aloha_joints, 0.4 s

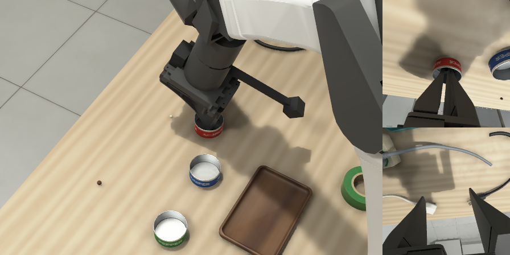R joints 1 22 78 79 89 -3, 394 -294 122, 3 2 -100, -7 100 2, 75. L joints 30 25 98 43 98 30, 402 106 15, 29 0 -96, -1 100 0, 7. Camera 178 572 691, 29 -52 -80, -87 -49 1
[0.525, 0.429, 1.716, 0.743, 1.719, 0.516, 0.09, 0.013, 0.385, 1.356, 1.373, 1.548, -0.055, 1.00]

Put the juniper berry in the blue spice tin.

[0.493, 0.345, 1.656, 0.903, 1.704, 0.482, 0.06, 0.013, 0.385, 1.356, 1.373, 1.548, -0.055, 1.00]
